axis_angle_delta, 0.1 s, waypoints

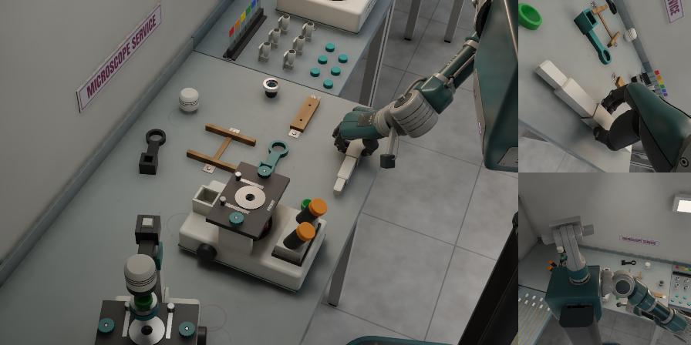R 227 -310 23, -9 -32 -94, 96 -28 0, 25, tips 15 28 124, 23 68 125, 7 68 125, -10 43 56, -22 42 51. Base. Camera 385 862 1186, 3 -68 -73, -99 -9 5

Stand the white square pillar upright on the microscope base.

position: 0.0 0.0 2.0; rotation: -0.33 -0.94 -0.05 0.2; gripper: 1.0; thumb: 0.1 2.1 -0.7; index: -0.1 -1.1 -0.3; middle: -0.1 -1.2 -0.4; ring: 0.0 0.0 0.0; little: 0.0 0.0 0.0
base: 0.0 0.0 0.0
